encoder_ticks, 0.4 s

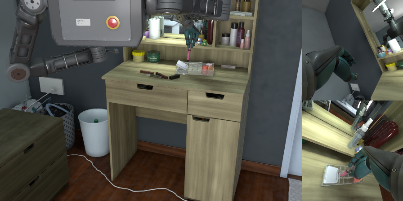R joints 72 46 -85 76 46 -66 73, 680 -354 913, -3 2 -100, 84 -54 -4, 6, tips 15 36 124, 24 58 125, 6 57 125, -10 43 56. L joints 5 31 -61 125 111 81 -88, 443 103 955, 80 7 -60, -56 -31 -77, 32, tips 15 -23 124, 24 -70 126, 7 -70 125, -10 -40 66. Torso joints 378. Base. Camera -1292 -291 1417, 92 7 -40, 8 -100 0
2872,2571,1085,2908,2576,1295,2874,6,15,36,124,24,58,125,6,57,125,-10,43,56,2100,2397,1359,3471,3314,2969,1051,32,15,-23,124,24,-70,126,7,-70,125,-10,-40,66,378,0,0,2048

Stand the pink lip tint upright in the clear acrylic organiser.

2864,2581,1079,2915,2546,1325,2874,0,17,47,120,22,49,122,6,51,122,-10,42,57,2100,2397,1359,3471,3314,2969,1051,33,14,-22,124,23,-71,126,7,-71,126,-10,-41,66,378,0,0,2048
